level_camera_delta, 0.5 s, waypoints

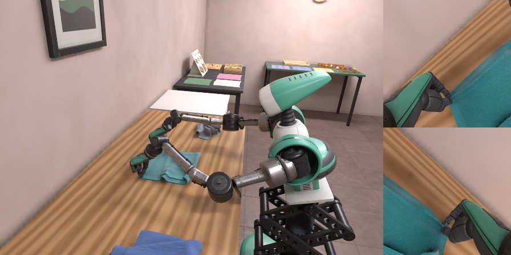R -173 722 1390, -1 100 -1, -99 -1 11, 0, tips 15 37 124, 17 52 126, 7 45 63, -10 43 56, -22 41 51. L -213 724 1131, 0 100 -1, 96 0 -27, 0, tips 15 -41 125, 17 -51 126, 6 -45 63, -10 -42 56, -22 -42 51. Base. Camera 1540, 1 39 92, 100 -3 0

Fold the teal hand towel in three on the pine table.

R503469501500493507500t505538480i508462477m500500500r500500500l501499501 L501469500502500507501t506462478i508537476m500500500r500500500l500500500 B500501500
